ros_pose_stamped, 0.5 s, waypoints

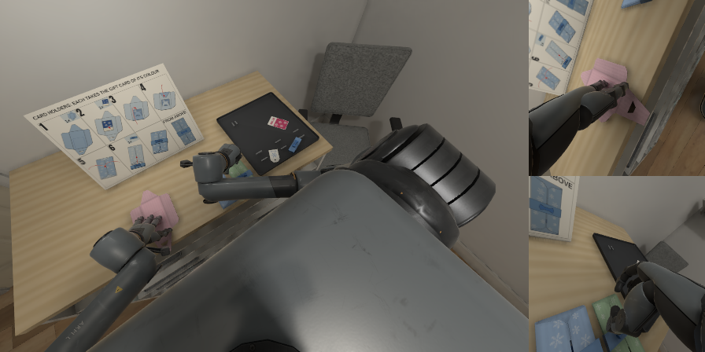R 469 -157 913, 4 -6 -100, 59 -81 7, 14, tips 17 25 108, 26 67 109, 6 44 74, -13 40 67. L 377 213 882, -17 40 -90, -87 36 33, 47, tips 71 -87 87, 34 -146 93, 6 -156 98, -22 -148 93. Base. Camera 100 -38 1528, 36 -28 -89, -61 -79 0
right_pose: {position: {x: 0.4686, y: -0.1571, z: 0.9130}, orientation: {x: 0.951, y: 0.308, z: 0.009, w: 0.036}}
right_gripper: {position: 0.0137}
right_thumb: {thumb_x: 0.0174, thumb_y: 0.0251, thumb_z: 0.1080}
right_index: {index_x: 0.0258, index_y: 0.0670, index_z: 0.1092}
right_middle: {middle_x: 0.0056, middle_y: 0.0436, middle_z: 0.0745}
right_ring: {ring_x: -0.0131, ring_y: 0.0404, ring_z: 0.0667}
left_pose: {position: {x: 0.3767, y: 0.2127, z: 0.8822}, orientation: {x: -0.519, y: 0.824, z: 0.223, w: 0.035}}
left_gripper: {position: 0.0470}
left_thumb: {thumb_x: 0.0708, thumb_y: -0.0872, thumb_z: 0.0866}
left_index: {index_x: 0.0337, index_y: -0.1456, index_z: 0.0927}
left_middle: {middle_x: 0.0056, middle_y: -0.1559, middle_z: 0.0981}
left_ring: {ring_x: -0.0223, ring_y: -0.1476, ring_z: 0.0927}
base: {forward: 0.0000, left: 0.0000, turn_left: 0.000}

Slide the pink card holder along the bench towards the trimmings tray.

right_pose: {position: {x: 0.4688, y: -0.1575, z: 0.9130}, orientation: {x: 0.950, y: 0.311, z: 0.011, w: 0.035}}
right_gripper: {position: 0.0138}
right_thumb: {thumb_x: 0.0175, thumb_y: 0.0250, thumb_z: 0.1080}
right_index: {index_x: 0.0258, index_y: 0.0675, index_z: 0.1092}
right_middle: {middle_x: 0.0056, middle_y: 0.0437, middle_z: 0.0735}
right_ring: {ring_x: -0.0133, ring_y: 0.0404, ring_z: 0.0669}
left_pose: {position: {x: 0.3369, y: 0.1460, z: 0.8800}, orientation: {x: -0.513, y: 0.826, z: 0.231, w: 0.029}}
left_gripper: {position: 0.0454}
left_index: {index_x: 0.0338, index_y: -0.1446, index_z: 0.0939}
left_middle: {middle_x: 0.0056, middle_y: -0.1564, middle_z: 0.0977}
left_ring: {ring_x: -0.0223, ring_y: -0.1469, ring_z: 0.0927}
base: {forward: 0.0000, left: 0.0000, turn_left: -0.001}
